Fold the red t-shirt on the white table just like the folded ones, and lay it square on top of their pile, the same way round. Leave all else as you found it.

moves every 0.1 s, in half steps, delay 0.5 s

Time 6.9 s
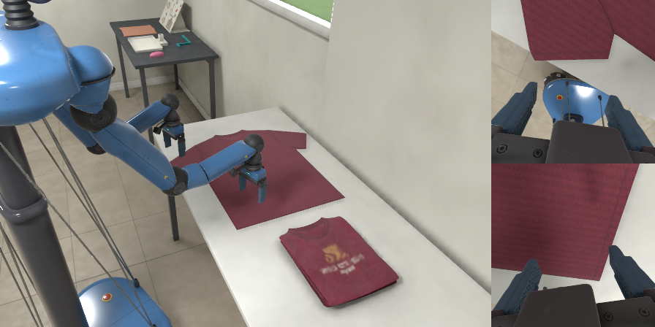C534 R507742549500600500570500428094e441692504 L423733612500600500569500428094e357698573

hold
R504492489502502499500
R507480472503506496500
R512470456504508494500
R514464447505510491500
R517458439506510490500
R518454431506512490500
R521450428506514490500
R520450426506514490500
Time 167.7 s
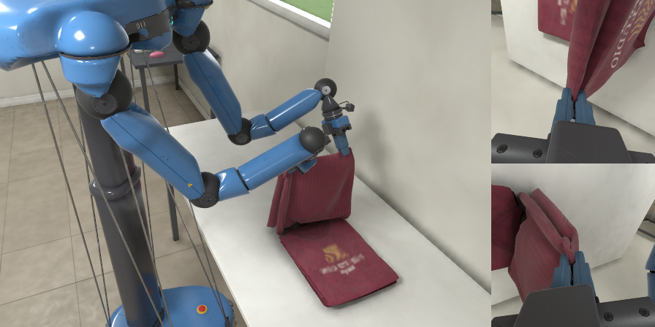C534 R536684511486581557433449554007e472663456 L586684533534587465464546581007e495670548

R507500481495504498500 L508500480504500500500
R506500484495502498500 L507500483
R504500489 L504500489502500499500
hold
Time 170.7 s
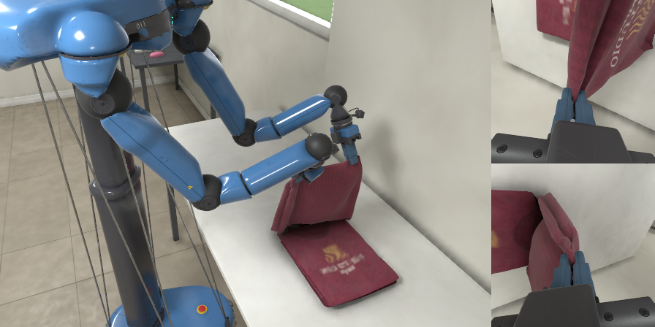C534 R540685501489583554436452560007e473663453 L590685523533590473463539584007e499668543

R506500480493504499500 L504498480503500501500
R504500480493504499500 L505500482
R505500482493504499500 L505500482503500501500
R505500482493504499500 L505500482
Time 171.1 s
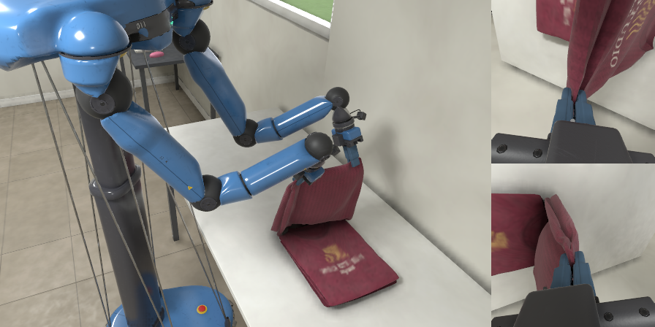C534 R541685497491586551437456564007e473663452 L591685520533591475462537585007e500668541

R504500485493502499500 L504500485
R503500488495502498500 L503502488
hold
hold
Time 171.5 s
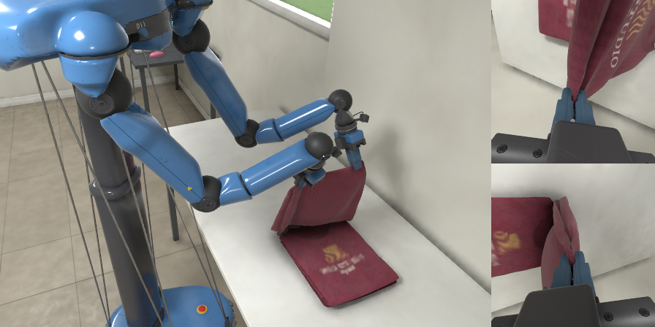C534 R542685493493588546439459568007e473663452 L592685515533591477462535585007e501667539

L500498500
L500498500
hold
hold
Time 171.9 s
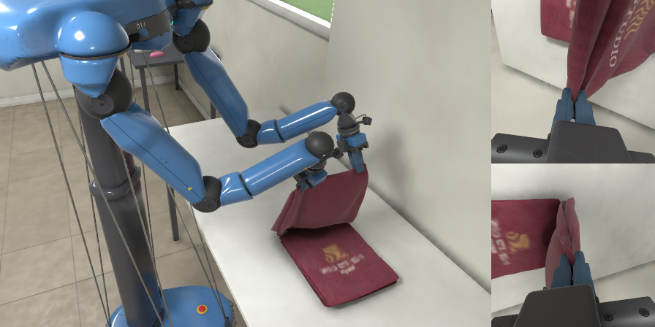C534 R543686489495591542440463571007e473663451 L593686512533592478462535586007e502666537

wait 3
R499500494496502497500 L499500494503500501500
R498500486495502494500 L498500487
R497500484492502493500 L497500484
R496500482491504491500 L496500482503500501500
R497502484491504491500 L497502484
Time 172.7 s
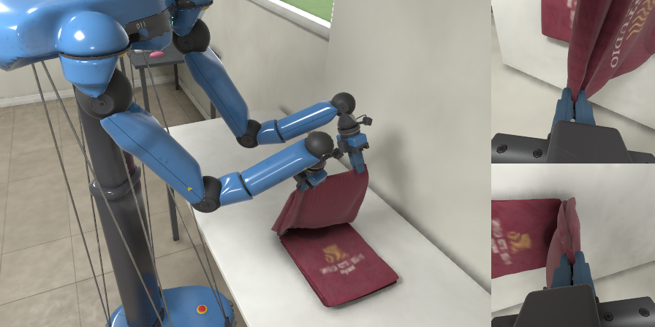C534 R543686489495591542440464571007e473663451 L593686512533592477462535586007e502666537

R499502485491504491500 L499502485
R499502485494504492500 L500502487503500501500
R498504487495504494500 L498502487
R501502488496502495500 L498502487
